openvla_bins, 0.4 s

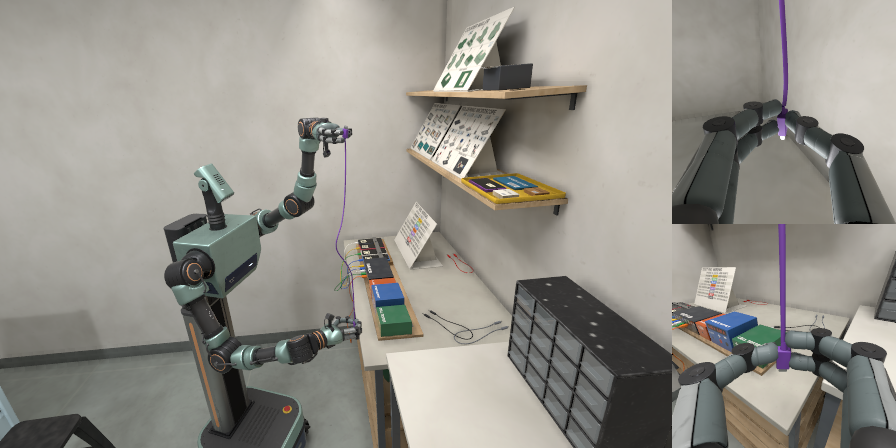R 74 348 1242, 81 -21 55, 59 21 -78, 5, tips 0 -13 129, 12 9 130, -12 11 131. L 22 -258 1019, 48 32 -82, 88 -26 41, 2, tips 0 9 145, 12 -10 147, -12 -11 147. Base. Camera 1800, -8 -93 -35

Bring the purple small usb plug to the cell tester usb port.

126 131 136 100 116 114 0 128 128 128 128 128 128 128 128 128 163 162 186 153 89 113 0 128 125 126 128 131 126 128 131 126 128 128 128
